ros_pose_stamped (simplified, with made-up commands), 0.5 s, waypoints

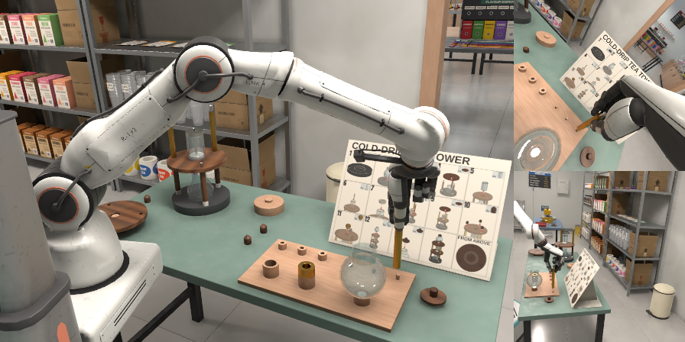R 369 -630 179, 0 -1 -100, 100 -1 0, 7, tips 22 50 176, 33 78 178, 9 79 178, -14 58 82, -30 59 74. Camera -640 -561 731, 89 24 -39, 23 -97 -5
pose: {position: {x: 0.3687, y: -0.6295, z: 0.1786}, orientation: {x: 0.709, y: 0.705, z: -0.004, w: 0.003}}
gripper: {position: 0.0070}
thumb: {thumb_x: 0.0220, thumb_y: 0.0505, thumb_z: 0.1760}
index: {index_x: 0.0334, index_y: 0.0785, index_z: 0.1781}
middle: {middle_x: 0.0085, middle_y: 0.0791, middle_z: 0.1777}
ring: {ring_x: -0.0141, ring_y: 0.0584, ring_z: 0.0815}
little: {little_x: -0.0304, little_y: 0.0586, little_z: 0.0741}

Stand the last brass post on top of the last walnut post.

pose: {position: {x: 0.4130, y: -0.5338, z: 0.2145}, orientation: {x: 0.709, y: 0.705, z: -0.004, w: 0.002}}
gripper: {position: 0.0000}
thumb: {thumb_x: 0.0220, thumb_y: 0.0635, thumb_z: 0.1720}
index: {index_x: 0.0327, index_y: 0.0715, index_z: 0.1753}
middle: {middle_x: 0.0088, middle_y: 0.0727, middle_z: 0.1746}
ring: {ring_x: -0.0143, ring_y: 0.0606, ring_z: 0.0799}
little: {little_x: -0.0303, little_y: 0.0593, little_z: 0.0720}
